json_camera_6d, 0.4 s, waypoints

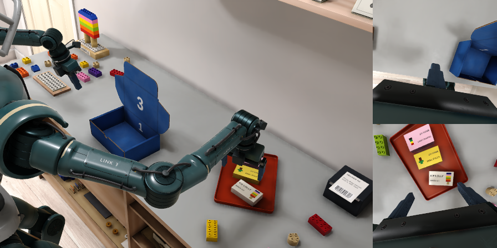R 171 138 1190, 7 67 74, 87 32 -37, 108. L -416 -146 1488, 26 72 64, 71 31 -64, 0. Base. Camera 954, 3 -79 -61
{"right": {"position": [0.171, 0.138, 1.190], "rotation": [0.487, -0.669, 0.561, 0.871, 0.323, -0.371], "gripper": 0.108}, "left": {"position": [-0.416, -0.146, 1.488], "rotation": [0.657, -0.619, 0.431, 0.708, 0.308, -0.636], "gripper": 0.000}, "base": [0.000, 0.000, 0.000]}

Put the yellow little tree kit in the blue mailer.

{"right": {"position": [0.171, 0.138, 1.191], "rotation": [0.487, -0.668, 0.562, 0.871, 0.323, -0.371], "gripper": 0.108}, "left": {"position": [-0.416, -0.146, 1.489], "rotation": [0.655, -0.617, 0.435, 0.711, 0.308, -0.632], "gripper": 0.000}, "base": [0.032, -0.034, 0.103]}
